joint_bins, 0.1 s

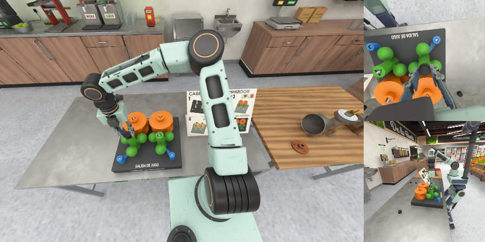R joints 4 56 79 104 -59 73 -93, 347 357 148, 0 0 -100, -10 99 0, 34. Torso joints 373. Base. Camera -6 125 671, 60 -8 -80, -13 -99 0

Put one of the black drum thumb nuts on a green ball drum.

128 128 128 128 128 128 128 0 128 128 128 128
